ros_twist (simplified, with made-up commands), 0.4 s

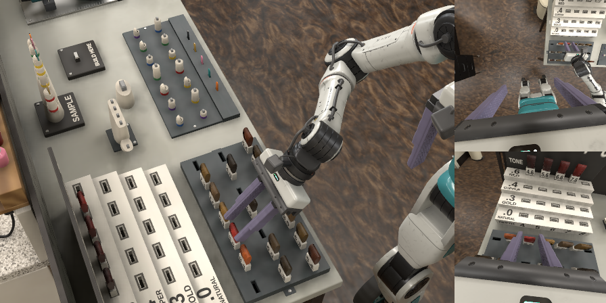R 493 -299 871, 63 -12 -77, -18 -98 0, 43. L 372 12 1297, 0 0 -100, 0 -100 0, 128. Camera 869 206 1991, -33 -48 -81, -83 56 1

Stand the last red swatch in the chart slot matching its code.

right_twist: {linear: {x: 0.001, y: 0.000, z: -0.106}, angular: {x: 0.00, y: 0.00, z: 0.00}}
right_gripper: {position: 0.043}
left_twist: {linear: {x: 0.000, y: 0.000, z: 0.000}, angular: {x: 0.00, y: 0.00, z: 0.00}}
left_gripper: {position: 0.128}
